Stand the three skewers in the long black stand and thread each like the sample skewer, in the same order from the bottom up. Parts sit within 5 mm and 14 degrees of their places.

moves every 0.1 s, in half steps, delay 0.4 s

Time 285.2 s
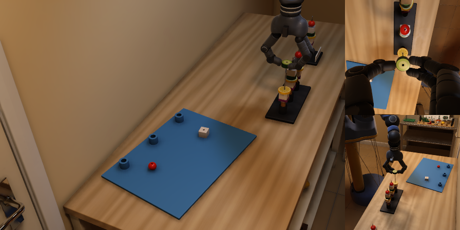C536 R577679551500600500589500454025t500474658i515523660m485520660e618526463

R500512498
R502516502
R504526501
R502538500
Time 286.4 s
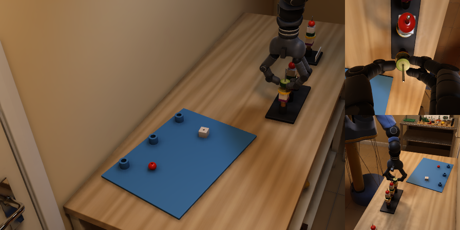C536 R577697551500600499589500454025t500474658i515523660m485520660e617535471

R502498500t500501500
R502500500i500499500
R502500498t500499500i500501500m500501500
Rt500498500i500502500m500503500
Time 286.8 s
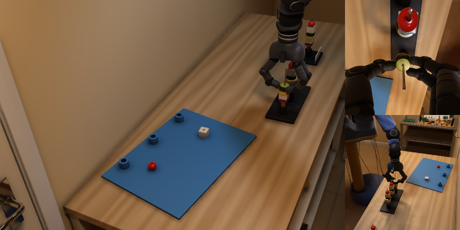C536 R577700550500600500589500454025t500474658i515523660m485520660e617536472

Rt500496500i500504500m500504500
Rt500495500i500505500m500505500
Ri500506499m500508500
hold
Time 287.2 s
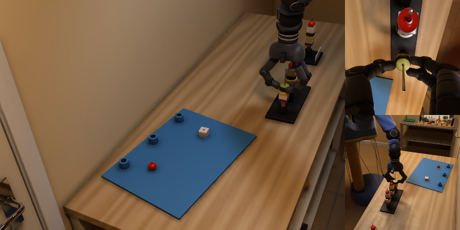C536 R577700551500600500589500454026t500474659i515523661m485520660e617537472

hold
Ri500501500
R502494498t500501500i500499500
R502478498
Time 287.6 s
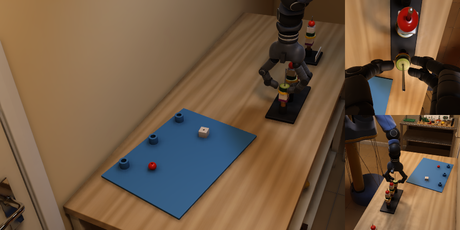C536 R577700551500600500589500454036t500469659i515528661m485525660e617537472

R502456498
R502426498
R497406497
R478406490
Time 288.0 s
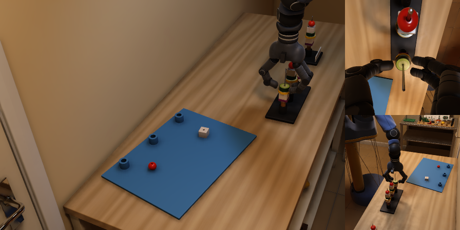C536 R577700551500600500589500454040t500468659i515530660m485530660e617537472

R455426481
R429472472500498500500
R409514468500496500500
R401540466498496500500
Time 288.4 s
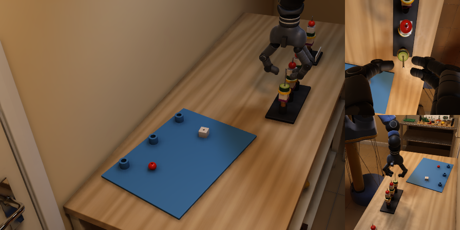C536 R576684550500600500589500454038t500469659i515530660m485530660e618529466

R402544464498496500500
R404542463500496500500
R406540461500496502500
R406540463500496502500
